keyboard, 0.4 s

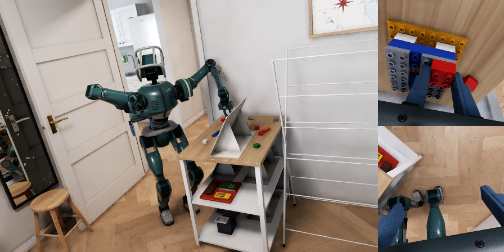R -373 533 1579, 0 100 0, -90 0 -44, 110. L 203 699 2126, 14 95 29, -92 1 40, 30. Base. Camera 1531, -6 33 94, 99 17 0

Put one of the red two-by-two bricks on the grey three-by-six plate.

L> z15
